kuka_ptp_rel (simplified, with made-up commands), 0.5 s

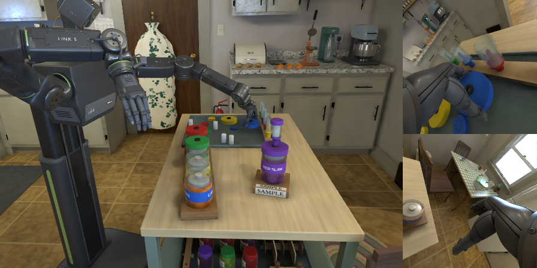R joints 157 54 -140 118 87 -82 88, 478 -308 1185, 0 0 -100, 79 -62 0, 81, tips 13 -10 103, 18 89 104, 3 90 105, -11 90 102, -24 88 86. L joints 89 37 -121 48 71 -64 93, 653 461 907, 0 0 -100, -35 -94 0, 81, tips 12 11 103, 18 -88 105, 3 -87 105, -11 -84 102, -23 -81 89. Torso joints 745. Base. Camera 860 -936 1447, -30 87 -39, 95 31 -2

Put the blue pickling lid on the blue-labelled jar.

R: PTP_REL {A1 -0.18, A2 -0.07, A3 -0.04, A4 0.00, A5 -0.11, A6 0.13, A7 0.12}
L: PTP_REL {A1 10.30, A2 2.24, A3 0.52, A4 4.15, A5 1.86, A6 -8.13, A7 -4.84}
L: GRIP(71.1)
SET_torso({t1 1.0})
